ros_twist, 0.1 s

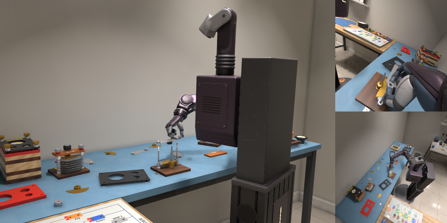R 355 -146 127, -32 14 -94, 26 96 5, 5, tips 15 25 90, 16 50 92, 5 36 58, -8 34 52, -17 30 49. Base. Camera -449 916 455, 62 -77 -15, -78 -63 1

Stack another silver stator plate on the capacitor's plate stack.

twist: {linear: {x: 0.000, y: 0.000, z: 0.000}, angular: {x: 0.00, y: 0.00, z: 0.00}}
gripper: {position: 0.002}
thumb: {thumb_x: 0.000, thumb_y: 0.000, thumb_z: 0.000}
index: {index_x: 0.000, index_y: 0.000, index_z: 0.000}
middle: {middle_x: 0.000, middle_y: 0.000, middle_z: 0.000}
ring: {ring_x: 0.000, ring_y: 0.000, ring_z: 0.000}
little: {little_x: 0.000, little_y: 0.000, little_z: 0.000}
cmd_vel: {linear: {x: 0.000, y: 0.000}, angular: {z: 0.00}}
